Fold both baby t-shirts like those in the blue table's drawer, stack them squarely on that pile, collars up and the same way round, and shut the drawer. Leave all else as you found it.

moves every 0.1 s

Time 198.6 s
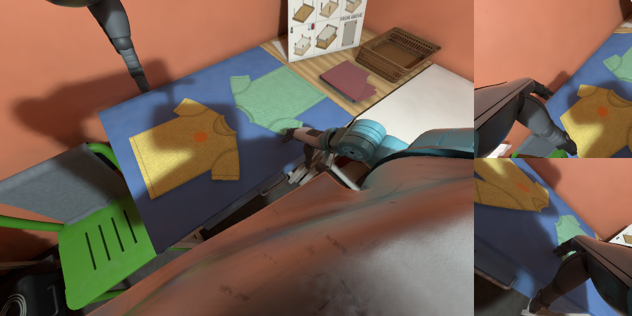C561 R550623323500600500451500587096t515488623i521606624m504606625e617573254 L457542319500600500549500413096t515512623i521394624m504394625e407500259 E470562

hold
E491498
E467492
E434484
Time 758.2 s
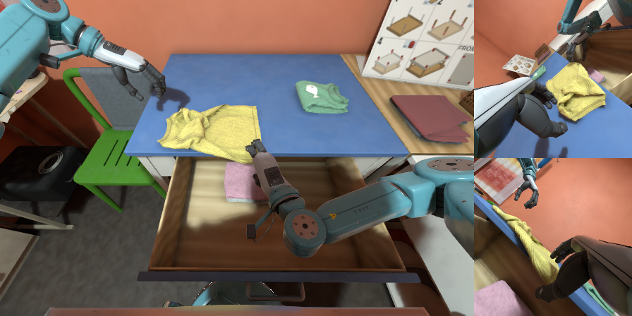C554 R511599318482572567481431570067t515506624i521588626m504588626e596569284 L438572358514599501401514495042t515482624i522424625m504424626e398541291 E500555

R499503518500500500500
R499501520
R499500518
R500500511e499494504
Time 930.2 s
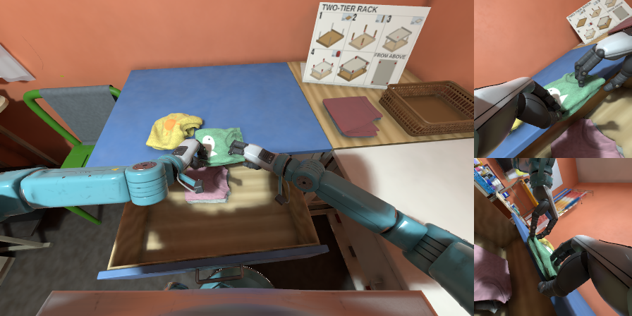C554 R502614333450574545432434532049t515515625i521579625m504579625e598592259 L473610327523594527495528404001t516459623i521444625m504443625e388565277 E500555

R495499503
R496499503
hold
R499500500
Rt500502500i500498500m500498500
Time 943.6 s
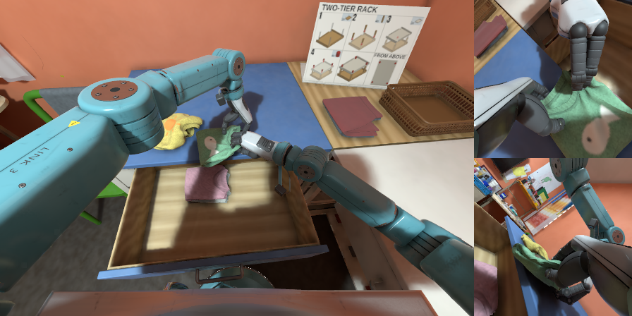C554 R500604335450574545432434532001t515542622i517558625m505558625e596593261 L495608354452587490413451495029t515474624i521431625m504428625e457544303 E500555

L504498500500500502500t500499501i500503501m500504501
L503498500m500506501
L503499500t500497500i500505500m500507500
Lt500496500i500506500
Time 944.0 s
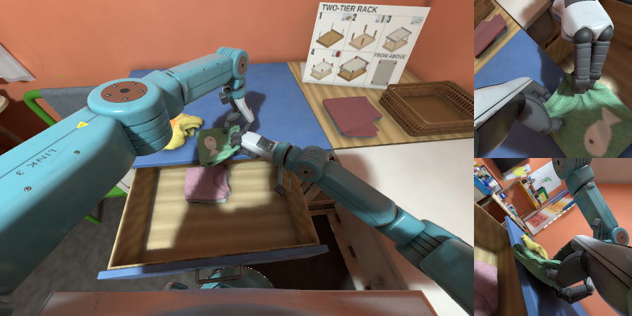C554 R500604335450574545432434532001t515542622i517558625m505558625e596593261 L496607354451586490414450495021t515472624i521436626m504435625e461543302 E500555

L503500500t500496500m500505500
L503500501t500496500
L502500500t500496500i500506500m500505500
Lt500496500i500506500m500506500
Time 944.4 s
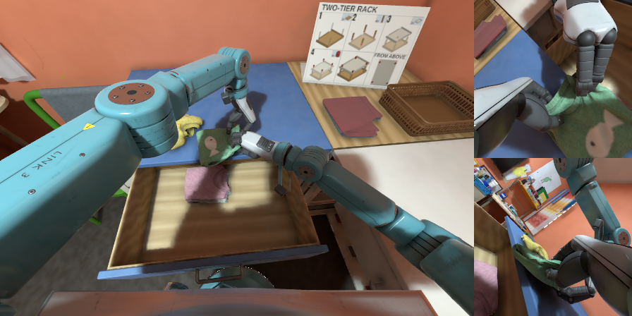C554 R500604335450574545432434532001t515542622i517558625m505558625e596593261 L497607354451586490414450495012t515467624i521441626m504440626e464544301 E500555

Lt500496500i500507500m500506500
Lt500496500i500507499m500506500
Lt500495500i500507499m500506500
Lt500495500i500507499m500506500
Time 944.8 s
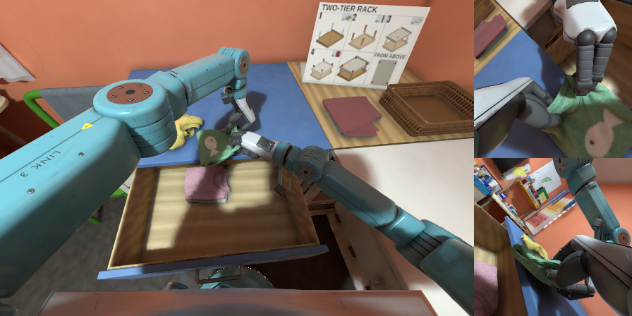C554 R500604335450574545432434532001t515542622i517558625m505558625e596593261 L497607354451586490414450495002t515465625i522448626m504447626e463544302 E500555

Lt500493499m500506499
Lt501487496i499509497m500505497
Lt502474490i497517493m500509495
Lt504463482i496525487m501513492
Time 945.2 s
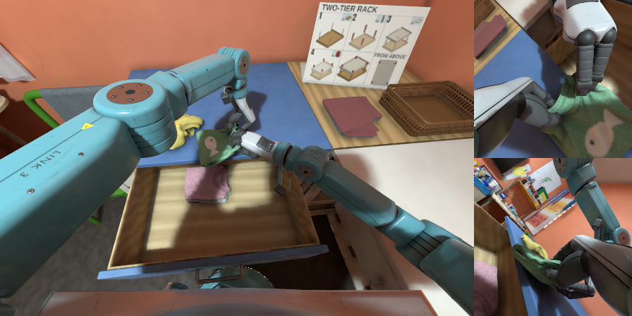C554 R500604335450574545432434532001t515542622i517558625m505558625e596593261 L497607354451586490414450495000t516464625i524450626m503449626e463544302 E500555

Lt504461481i495525487
Lm502512493
Li495526487
hold
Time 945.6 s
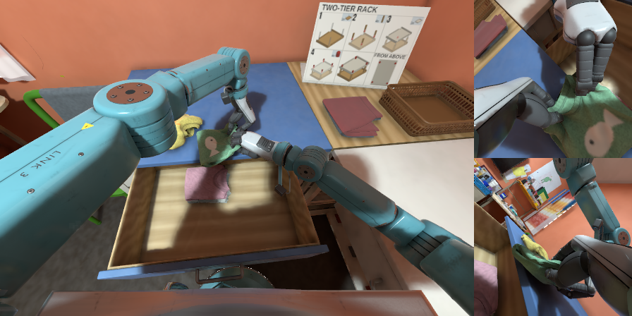C554 R500604335450574545432434532001t515542622i517558625m505558625e596593261 L497607354451586490414450495000t516464625i522449626m506450625e463544301 E500555

hold
hold
hold
R497495500 L497493500502501498500
R493491499500500499500 L494486499504502496500
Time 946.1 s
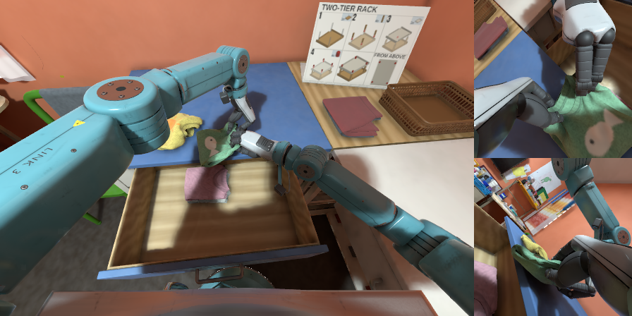C554 R499603335450574545432434532001t515542622i517558625m505558625e595593261 L496605355452587492413451495000t516464625i522450626m506450625e460543303 E500555

R491489498 L490482498504502495500e455486510
R491489498500500498500 L491482498504502496500e463486505
R490487498 L490482497504501496500e466487504
R487485497500501498500 L487483497503501496500
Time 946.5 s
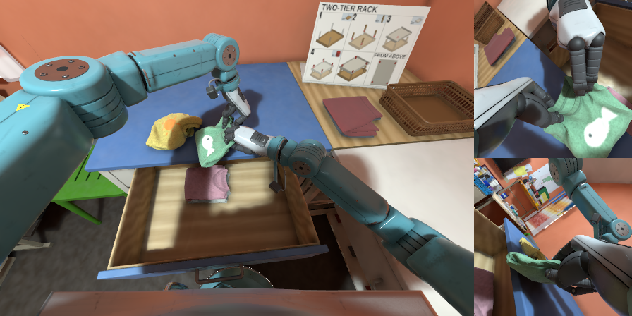C554 R495598334452575545430436532001t515542622i517558625m505558625e591595263 L492598354457590499410457494000t516464625i522450626m506450626e443538306 E500555

R485484496 L484482497503500497500
R485484496500500498500 L485483496503500497500
R485484497500500498500 L486482497503500497500
R485484496 L486482497503500497500
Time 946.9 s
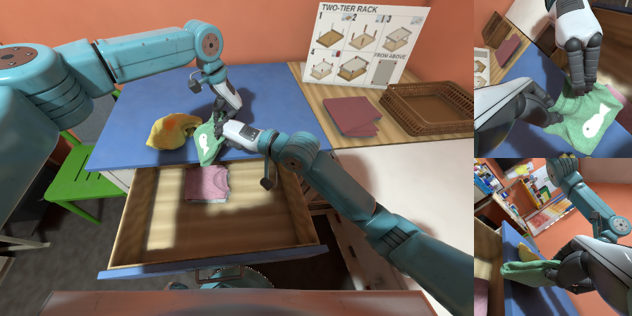C554 R489591332454576546429438532001t515542622i517558625m505558625e584597265 L486591353461592503408461492000t516464625i522450626m506450626e431534305 E500555

R485485494500501498500 L485484495503500498500
R485486493 L485485493503501498500
R484486493500500498500 L485486493503501498500
R484486493 L485486493503501498500
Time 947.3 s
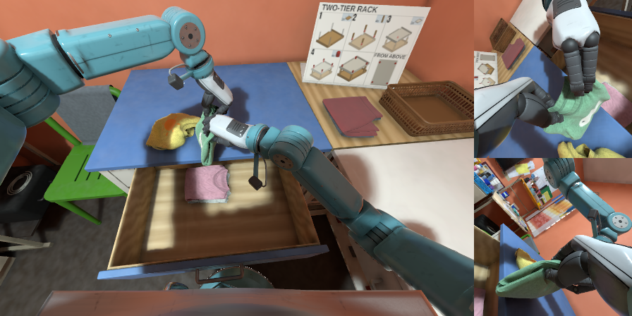C554 R483585330456577546427439533001t515542622i517558625m505558625e577597268 L480585350464593508407465491000t516464625i522450626m506450626e420531303 E500555

R484486493499500498500 L485487493503501499500
R485487494e485496511 L486488493502501499500
R490492496500500499500e492496509 L491492495
R496497498e498498504 L497497498500500500500
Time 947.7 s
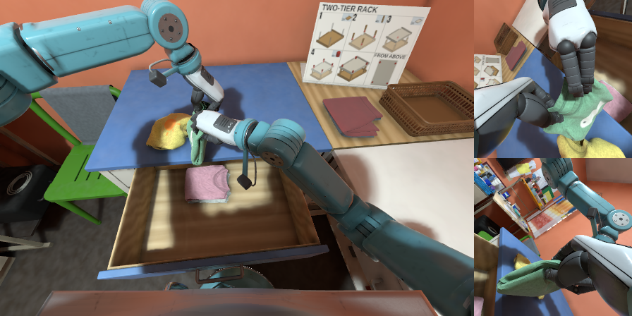C554 R478581328458578545426441533001t515542622i517558625m505558625e571596272 L476581348465593511406466491000t516464625i522450626m506450626e413529301 E500555

Re500499501
Lm499513493
hold
hold
hold
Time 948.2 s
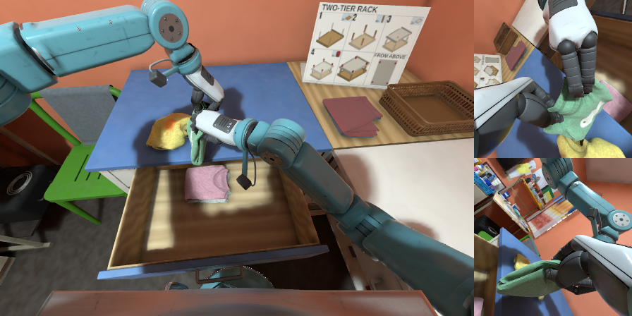C554 R478581328457578545426441533001t515542622i517558625m505558625e571596272 L476581348465593511406466491000t516464625i522450626m505451626e413529301 E500555

R500501500
hold
hold
hold
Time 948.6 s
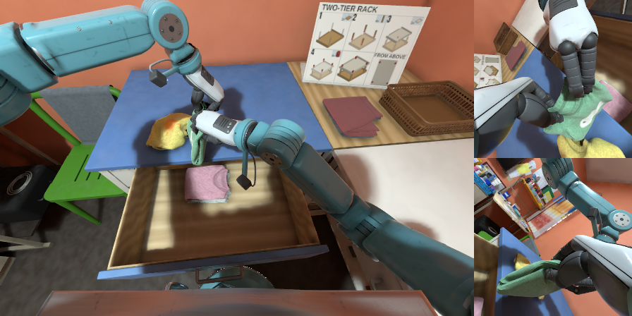C554 R478581328457578545426441533001t515542622i517558625m505558625e571596272 L476581348465593511406466491000t516464625i522450626m505451626e413529301 E500555

hold
hold
R500499500 L500498500
R500492499e502491500 L500491500501500500500e502512499
R500483499e503480499 L500482500e506520497
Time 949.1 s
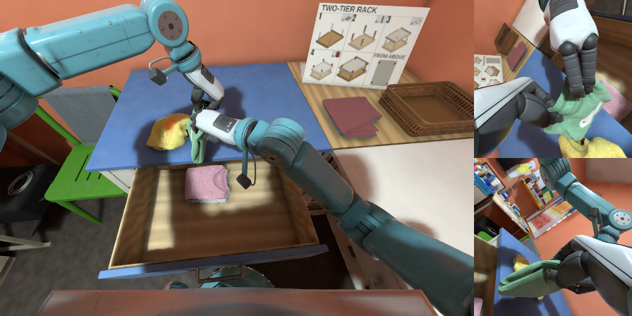C554 R478581328457578545426441533001t515542622i517558625m505558625e571596273 L476580348465593512406466491000t516464625i522450626m505451626e413531301 E500555

R500478499e504473498 L500479499e510518495
R500481500e504475498 L500482500e513513495
R501489501e503482499 L500489501e514515496
R500497501e502492499 L500497501e511516498
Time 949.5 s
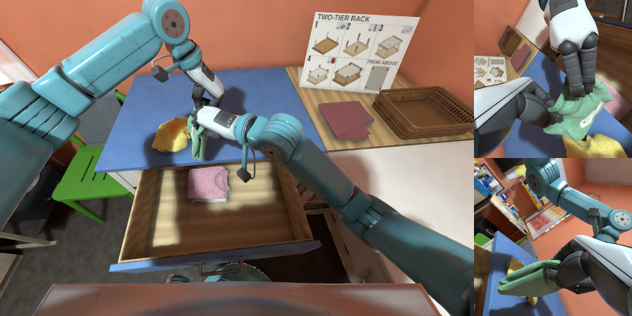C554 R478581332458578545426441533001t515542622i517558625m505558625e572594276 L476581352465593512406466491000t516464625i522450626m505451626e418546303 E500555

L500501501e506510500
hold
hold
hold
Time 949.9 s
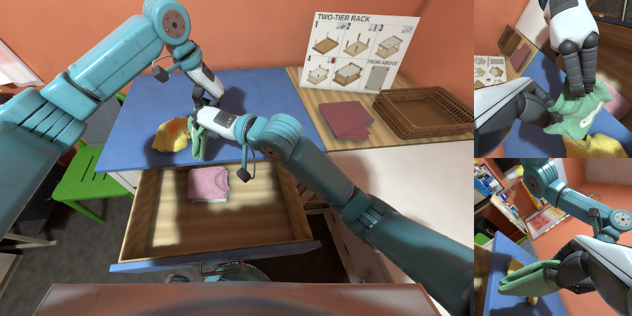C554 R478581332457578545426441533001t515542622i517558625m505558625e572594276 L476581352465593512406466491000t516464625i522450626m505451626e419548303 E500555

hold
hold
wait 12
Re511490509
Re521478518
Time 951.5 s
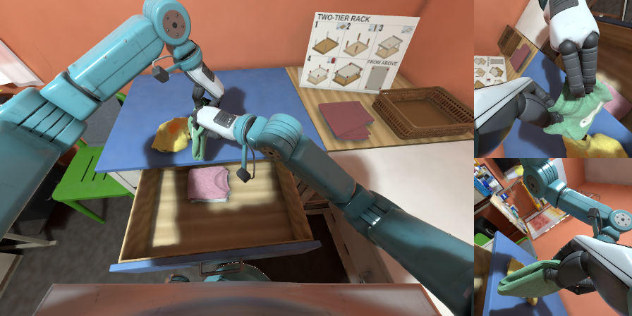C554 R477581332457578545426441533001t515542622i517558625m505558625e574592277 L476581352465593512406466491000t516464625i522450626m505451626e419548303 E500555

Re525471523
Re523469522
Re520468521
Re516467519
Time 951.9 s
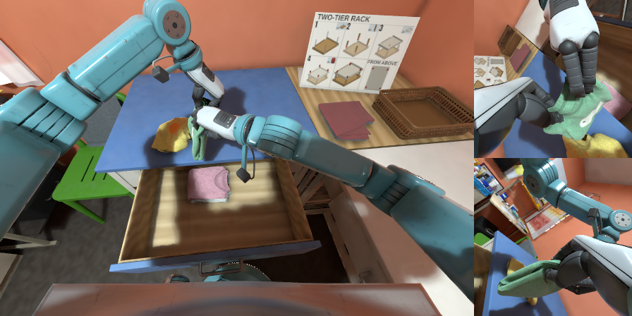C554 R478581332458578546427441533001t515542622i517558625m505558625e583580286 L476581352465593512406466491000t516464625i522450626m505451626e419548303 E500555

Re514466518
Re510471515
hold
hold
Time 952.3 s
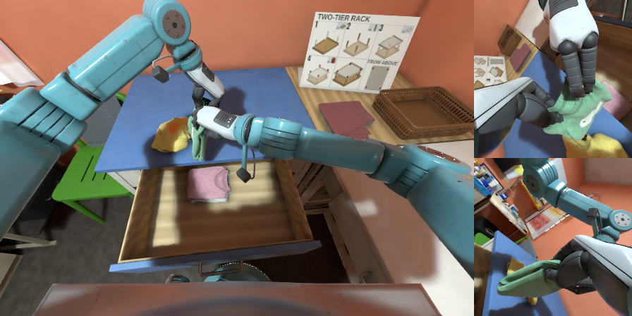C554 R478581332457578545427441533001t515542622i517558625m505558625e587570292 L476581352465593512406466491000t516464625i522450626m505451626e419548303 E500555

hold
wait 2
R500500499 L500500499
R500501492500500499500 L499501492500501499500
R500501485 L499501485501501499500
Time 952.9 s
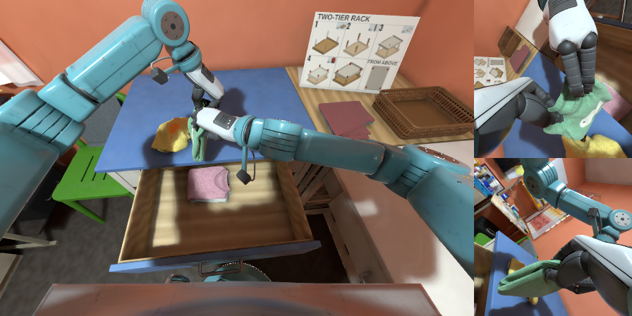C554 R478581330458579545426441533001t515542622i517558625m505558625e587570291 L476581350466593512406467491000t516464625i522449626m505451626e418549302 E500555

R499501481500500498500 L499501481502502499500
R499501481500500498500 L500501481502502499500
R499501480500499498500e499502499 L499502481502501499500
R499501480500499498500e499502499 L499501481502501499500
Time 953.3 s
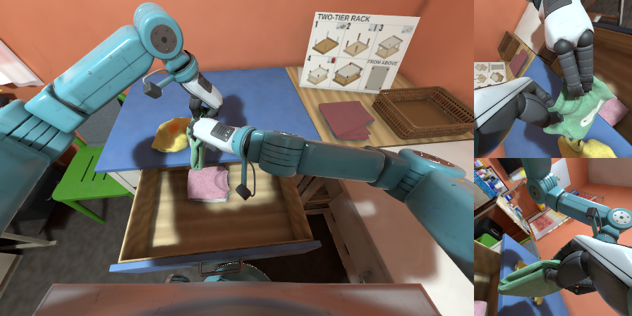C554 R477582322460580545424443532001t515542622i517558625m505558625e587572291 L475582342467593516406468492000t516464625i522449626m505451626e413552300 E500555

R499501481e498503499 L500501481502502499500
R499501482500500499500 L500501482502502499500
R499501489 L499501489501501499500
R500500495500500499500 L499500496
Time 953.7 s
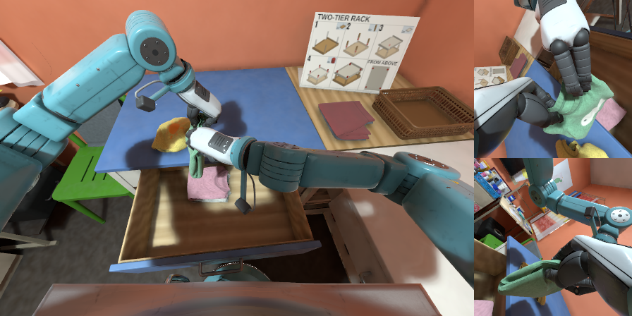C554 R477582316461580546424444532001t515542622i517558625m505558625e586573290 L475582337469593519405470493000t516464625i522449626m505451626e409554298 E500555

R500500499
hold
hold
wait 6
B499502501
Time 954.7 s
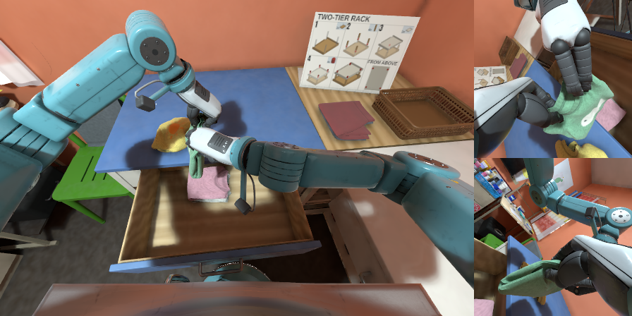C554 R477582316461580545423445532001t515542622i517558625m505558625e586573290 L475582336469593519405470493000t516464625i522449626m505451626e409554298 E500555

B496510503
B490524507
B484537510
B480544513
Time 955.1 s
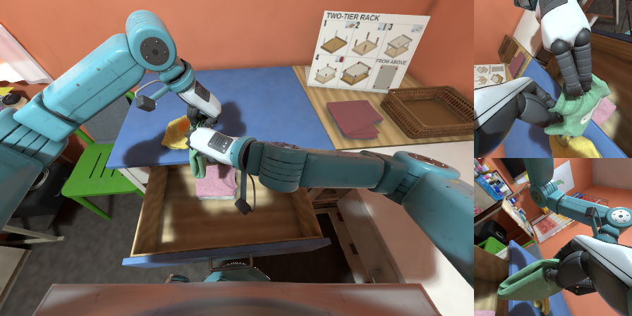C554 R477582316461580545423444532001t515542622i517558625m505558625e585573290 L475582336469593519405469493000t516464625i522449626m505451626e408554297 E500555

B481543512
B485534510
B492519505
hold
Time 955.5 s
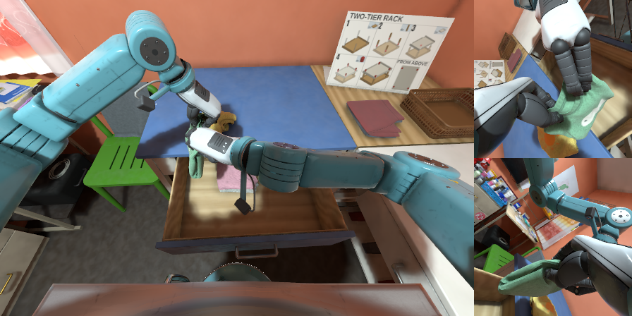C554 R477582316462580546423445532001t515542622i517558625m505558625e587573291 L476582337469593519405470493000t516464625i522449626m505451626e410554298 E500555

hold
hold
hold
hold
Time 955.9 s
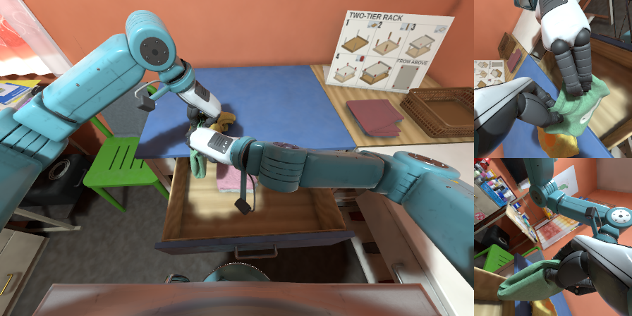C554 R477582316461580545423445532001t515542622i517558625m505558625e586573290 L475582336469593519405470493000t516464625i522449626m505451626e408554298 E500555

hold
R500500500
hold
hold
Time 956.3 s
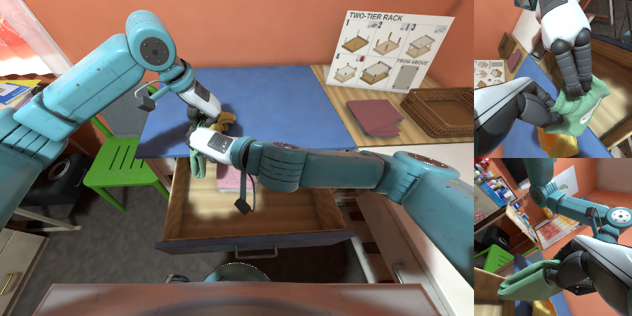C554 R477582316461580545423445532001t515542622i517558625m505558625e586573290 L475582336469593519405470493000t516464625i522449626m505451626e409554298 E500555

hold
hold
hold
hold
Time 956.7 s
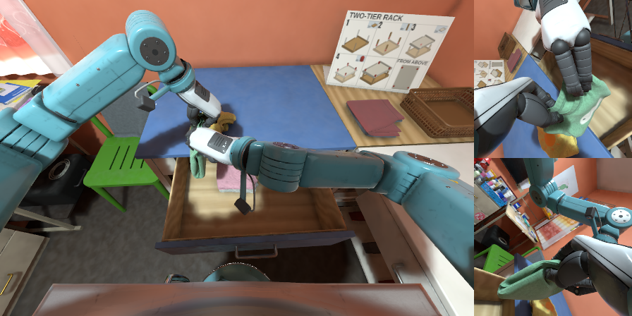C554 R477582316461580545423445532001t515542622i517558625m505558625e586573290 L475582336469593519405470493000t516464625i522449626m505451626e409554298 E500555

hold
hold
hold
hold
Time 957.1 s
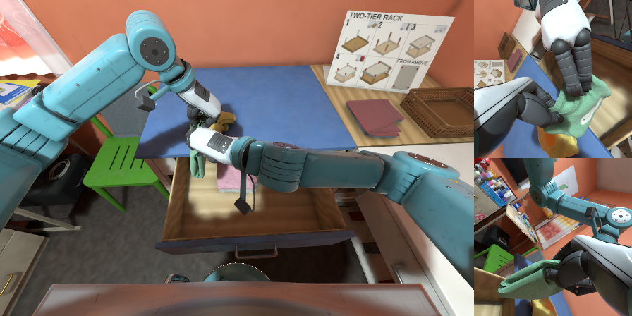C554 R477582316461580545423445532001t515542622i517558625m505558625e586573290 L475582336469593519405470493000t516464625i522449626m505451626e409554298 E500555

hold
hold
hold
hold
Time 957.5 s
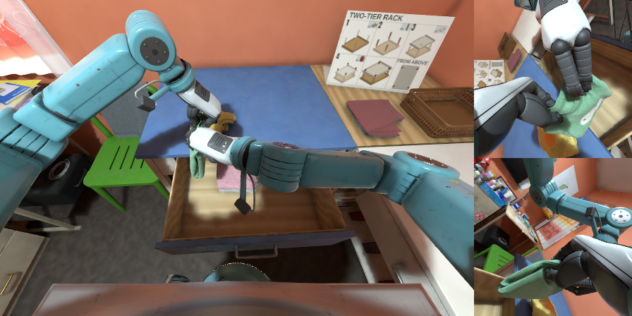C554 R477582316461580545423445532001t515542622i517558625m505558625e586573290 L475582336469593519405470493000t516464625i522449626m505451626e409554298 E500555

hold
hold
hold
hold
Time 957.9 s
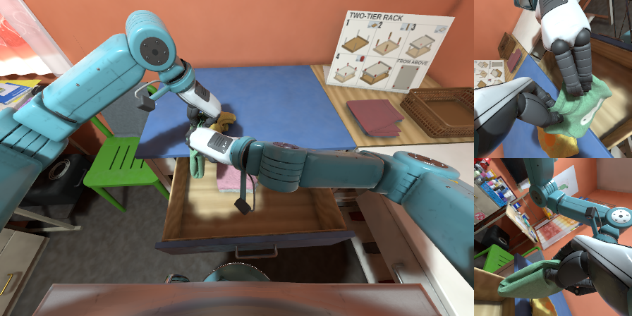C554 R477582316461580545423445532001t515542622i517558625m505558625e586573290 L475582336469593519405470493000t516464625i522449626m505451626e409554298 E500555

hold
hold
hold
hold
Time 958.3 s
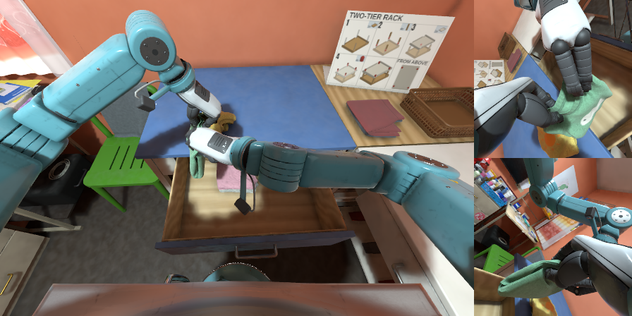C554 R477582316461580545423445532001t515542622i517558625m505558625e586573290 L475582336469593519405470493000t516464625i522449626m505451626e409554298 E500555

R500506495501500499500 L500506495501501500500
R499512491502501498500 L500512491503502499500
R498515488502501497500 L499515488504502499500
R499514489502501497500 L499515489504502499500
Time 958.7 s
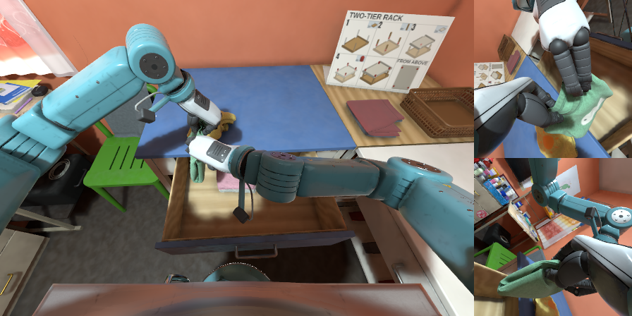C554 R476586313464580547422446532001t515542622i517558625m505558625e584576289 L475586334470593523405471494000t515464625i522449626m505451626e406557296 E500555

R499515489502501497500 L500515489503502499500
R499516490502501497500 L500516489503502499500
R499519492502500497500 L499520492504502499500
R499523496502499497500 L498524496504502499500
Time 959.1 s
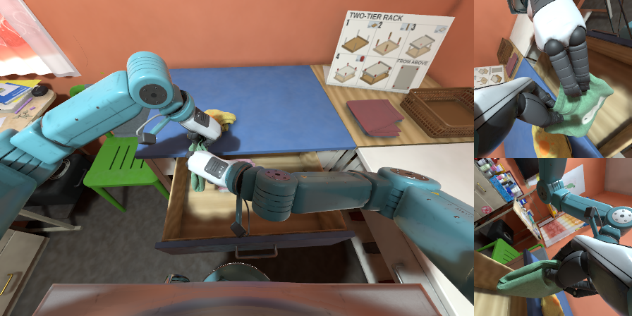C554 R476592309467580550421448531001t515542622i517558625m505558625e583581286 L475592330472592528404472495000t515464625i522450626m505451626e403561292 E500555

R499526499502498498500 L499526499504502499500
R499526499503498498500e503508492 L499526499504502499500
R500527499503499498500e502507492 L499526498504502499500
R499526499502499498500 L499526499504502499500
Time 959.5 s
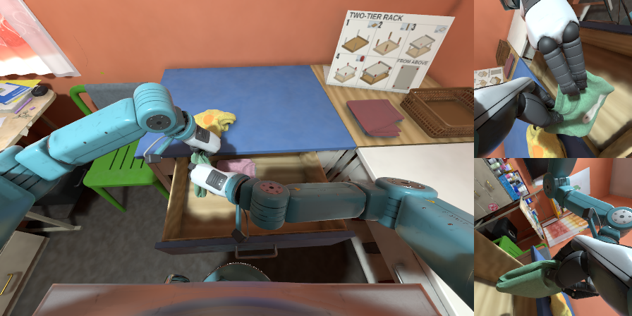C554 R476604309469579552418450527001t515542622i517558625m505558625e584585282 L475603329474590534404474496000t515464625i522450626m505450626e400567287 E500555

R499526500503498497500 L499527500504502500500
R499526502504498497500 L498527502504502500500
R499527502504498498500 L498526502505502500500
R499526502504497498500 L498526502505502499500
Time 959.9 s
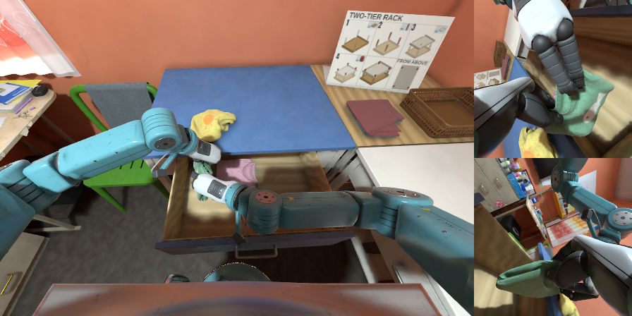C554 R475615309470578555416451523001t515542622i517558625m505558625e584588278 L474615330475588540403474497000t515464625i522450626m505450626e398572283 E500555

R500526502504497498500 L499526502505502499500
R500524503504498498500 L499525503505502500500
R500516502 L499516502
R500506500501499499500
